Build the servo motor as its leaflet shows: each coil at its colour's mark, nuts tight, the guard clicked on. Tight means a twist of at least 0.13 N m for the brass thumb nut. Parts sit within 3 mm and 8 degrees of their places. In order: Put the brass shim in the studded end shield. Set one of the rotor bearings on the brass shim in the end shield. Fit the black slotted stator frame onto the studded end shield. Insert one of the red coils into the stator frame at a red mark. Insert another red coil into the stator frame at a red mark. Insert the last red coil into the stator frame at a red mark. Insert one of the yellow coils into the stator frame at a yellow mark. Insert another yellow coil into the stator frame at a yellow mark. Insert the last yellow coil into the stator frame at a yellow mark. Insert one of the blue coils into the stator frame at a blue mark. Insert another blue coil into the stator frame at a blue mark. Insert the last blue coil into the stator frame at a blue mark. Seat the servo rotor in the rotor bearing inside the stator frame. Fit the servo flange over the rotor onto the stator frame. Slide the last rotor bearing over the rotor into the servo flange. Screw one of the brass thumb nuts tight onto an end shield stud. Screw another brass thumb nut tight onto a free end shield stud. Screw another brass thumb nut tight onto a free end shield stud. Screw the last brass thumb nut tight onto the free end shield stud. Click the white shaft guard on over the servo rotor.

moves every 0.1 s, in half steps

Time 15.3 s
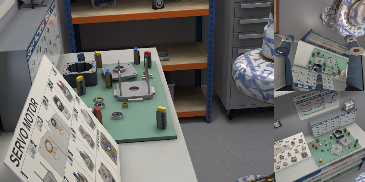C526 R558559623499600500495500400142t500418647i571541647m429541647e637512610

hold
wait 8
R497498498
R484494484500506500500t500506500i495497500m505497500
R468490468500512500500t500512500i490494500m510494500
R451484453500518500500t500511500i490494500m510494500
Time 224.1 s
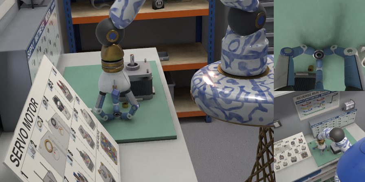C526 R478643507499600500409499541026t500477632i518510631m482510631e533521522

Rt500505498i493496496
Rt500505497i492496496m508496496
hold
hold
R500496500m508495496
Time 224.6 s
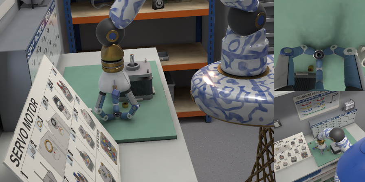C526 R478643507499600500409499541026t500478631i517509632m482510631e533521522

R500492500
R500486500
R500480500
R500468500
R501452503
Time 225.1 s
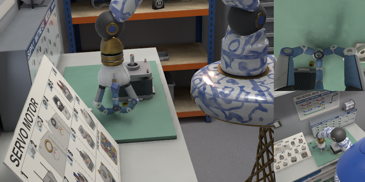C526 R478637507499600500409499540026t500478631i517509632m482510632e535519523

R502426504
R503406506500502500500
R504398514t500506497i491496494m509495494
R506400522501502498500t500507496i489495493m511494493
R509418533t500508496i488494493m512493493
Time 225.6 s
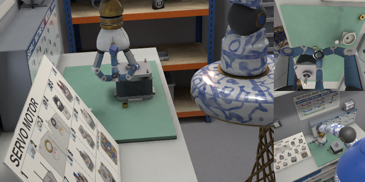C526 R479612511498600500409498542026t500478631i517509631m482510632e547511531

R514442543501502498500
R518470557i488495493
R522488570
R525498588501502498500t500507497i490496494m510494494
R529500598t500506497i491497495m508495495
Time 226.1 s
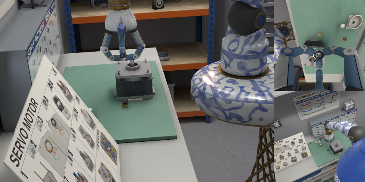C526 R485607530499600500410499543026t500478632i517509632m482510632e556506541

R528500595i490496494m510494494
R525502581502502501500t500508496i489495493m511493493
R516508556t500508495i488495492m512493492
R510512531
R504508514501500498500t500507496i490496494m510494494
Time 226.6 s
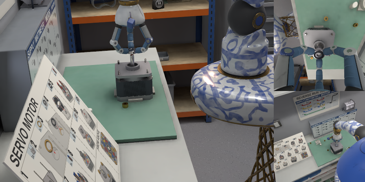C526 R490608545498600500410498544026t500478632i517509632m482510632e561504547

Rt500505497i492497495m508495495
hold
hold
R498504499
R497508498497500501500
R497508501
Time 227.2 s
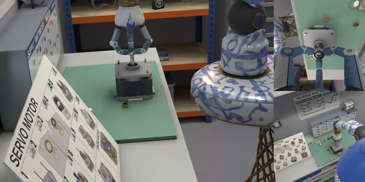C526 R489609545499600500410499544026t500478632i517509632m482510632e560504547

R499508502
R500508500
R501508498
hold
hold
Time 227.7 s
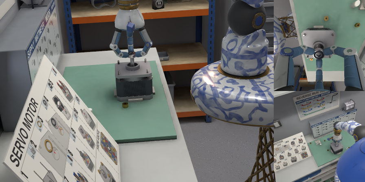C526 R489611545498600499410499544026t500478632i517509632m482510632e559505546

R500500500
hold
R500502500
R500508500
R500518500
R500522500
R499524502
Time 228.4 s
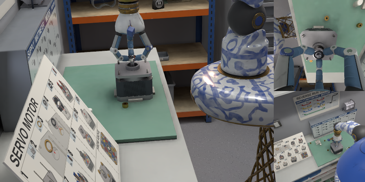C526 R489614545499600499410499544026t500478632i517509632m482510632e557505545

R500518500
R500512500
R502508501
R500506500
hold
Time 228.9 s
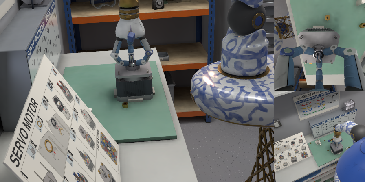C526 R489618546499600499410499544026t500478632i517509631m482510632e555506544

R500500500
hold
hold
R500502500t500504498i494498497m506496496
Rt500501499i498499499m502499499
Rt500499500i501500500m500501500
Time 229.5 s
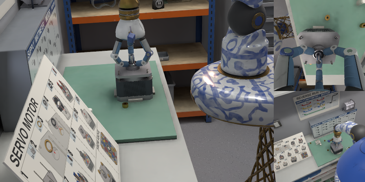C526 R489619546498600499410499544027t500477632i518510632m481510632e554506544

Rt500499500i501500500m499501500
Rt500498500i501501500m498501500
R500498500t500498500i502501500m498501500
R500484500t500496500i503502500m497502500
R500470500t500498500i504502500m497502500
